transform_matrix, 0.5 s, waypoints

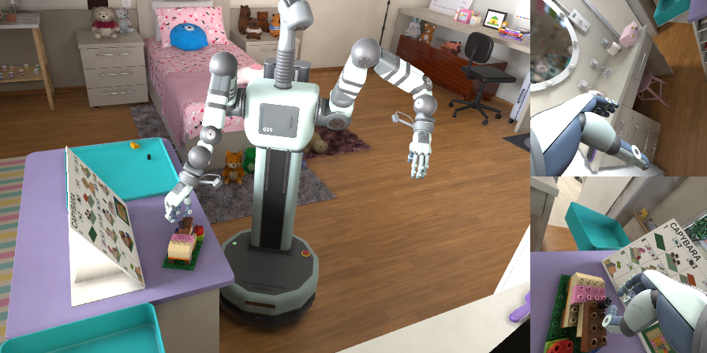R 571 -242 899, 4 3 -100, 80 -60 1, 10, tips 14 23 91, 14 55 92, 5 36 62, -8 34 55. L 324 459 1041, 0 0 -100, -100 0 0, 81, tips 13 10 103, 18 -89 104, 3 -90 105, -11 -90 102. Base. Camera 1516 100 1688, -84 -8 -53, -14 99 6
right matrix: 0.601 0.798 0.038 0.571 0.798 -0.602 0.032 -0.242 0.049 0.011 -0.999 0.899; gripper: 0.010; thumb: 0.014 0.023 0.091; index: 0.014 0.055 0.092; middle: 0.005 0.036 0.062; ring: -0.008 0.034 0.055
left matrix: 0.000 -1.000 -0.002 0.324 -1.000 0.000 -0.001 0.459 0.001 0.002 -1.000 1.041; gripper: 0.081; thumb: 0.013 0.010 0.103; index: 0.018 -0.089 0.104; middle: 0.003 -0.090 0.105; ring: -0.011 -0.090 0.102
base: 0.000 0.000 0.000

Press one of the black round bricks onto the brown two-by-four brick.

right matrix: 0.602 0.799 0.002 0.571 0.799 -0.602 -0.009 -0.238 -0.006 0.007 -1.000 0.900; gripper: 0.000; thumb: 0.015 0.029 0.091; index: 0.016 0.046 0.092; ring: -0.008 0.033 0.055
left matrix: 0.000 -1.000 -0.002 0.324 -1.000 0.000 -0.001 0.460 0.001 0.002 -1.000 1.041
